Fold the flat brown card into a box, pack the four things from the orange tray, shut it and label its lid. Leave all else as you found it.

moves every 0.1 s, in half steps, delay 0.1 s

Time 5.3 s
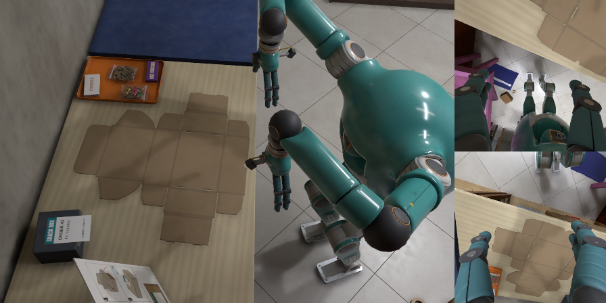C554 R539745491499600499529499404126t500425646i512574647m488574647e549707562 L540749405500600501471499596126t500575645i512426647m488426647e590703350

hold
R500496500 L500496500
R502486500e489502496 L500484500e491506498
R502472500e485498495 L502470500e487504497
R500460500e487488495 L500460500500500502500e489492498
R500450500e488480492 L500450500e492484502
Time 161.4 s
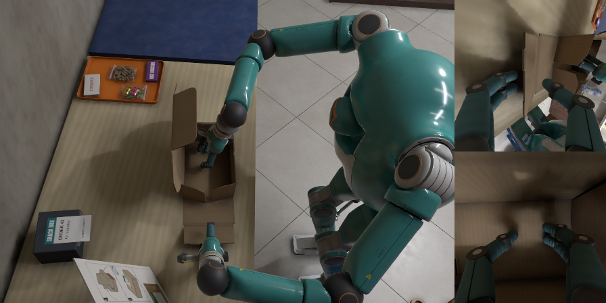C554 R494786451465594503497495600040t500471645i512528647m488528647e537732519 L500784380497569573498427569040t500529645i512472647m488472646e576751333

hold
hold
hold
L498496502510500500500t500509500i500492500m500492500
L499490506518500500500t500517500i500484500m500483500
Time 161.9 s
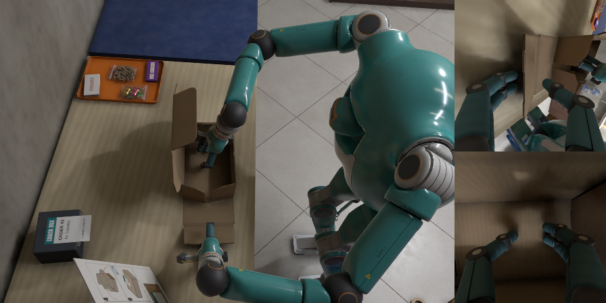C554 R494786451465594504497495600040t500471645i512528647m488528647e537732519 L500784381497566575498425566043t500531645i512470647m488470646e577751333

Rm500512502 L500492508518498500500t500524500i500477500m500477500
L498496511514500499500t500523500i500474500m500474500
L498498511510500500500t500526500i500474500m500478500
Rt500493502 L501502512510500500500t500517500i500475498m500479499
L501508512510500500500t500510499i500476496m500476497
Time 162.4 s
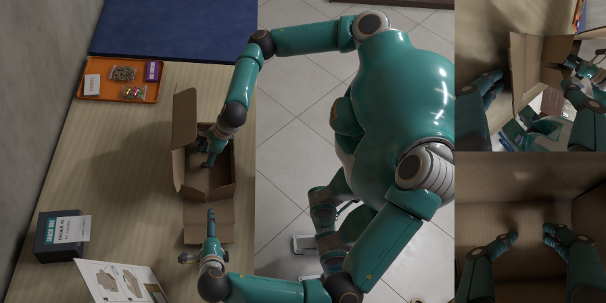C554 R494786451465594503497495600040t500472645i512528647m488529646e537732519 L501779383495556583499417556106t500567646i512444649m488444648e578753334

Rm500511503 L501514514512500497500i500477494m500476495
L501516516512500497500i500477493m500477494
L504520518512502497500t500501500i500479493m500478493
L504522518514502497500i500480493m500479493
L504524520516500497500m500481493
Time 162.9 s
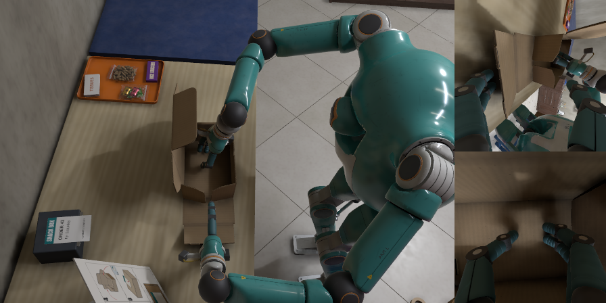C554 R494786451465593503497495600039t500472645i512528647m488529646e537732519 L501776385495550587499413550122t500570645i512431647m488432647e578754334

Rm500510503 L505524522516500497500m500482493
L507524523518502496500
L505522523518502496500i500487495
L505522522518500496500m500486494
L504520520518500496500i500490496
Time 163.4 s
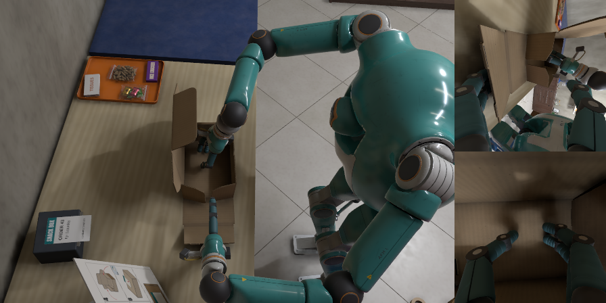C554 R494786451465594503497495600039t500472645i512528647m488529646e537732519 L501775387495542590500409542126t500570645i512427646m488428646e579756336

L504520520518502496500i500491496m500488494
L504518520518502496500i500492497m500489495
Rt500492502m500509504 L504516518518500498500i500493497m500490495
L505512515516500499500i500494497m500491496
L503510514514500497500i500495497m500492496
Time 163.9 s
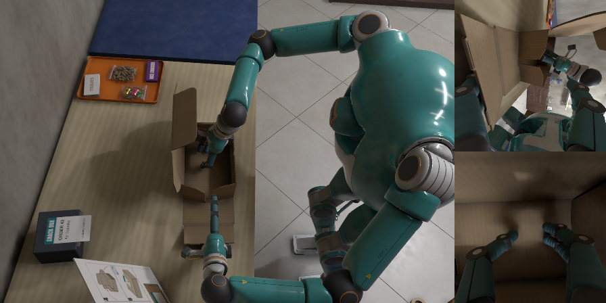C554 R494786451465594503497495600040t500471645i512528647m488528647e537732520 L503774390495532595500405532126t500570645i512426645m488426645e580759338

L503508514514500497500i500496498m500493497
L503506512512500497500i500498499m500494498
Rt500494501 L501504512510500498500i500499500m500496498
L500502510510500500500i500501501m500498499
Rm500511503 L500502510510500500500i500505502m500499500
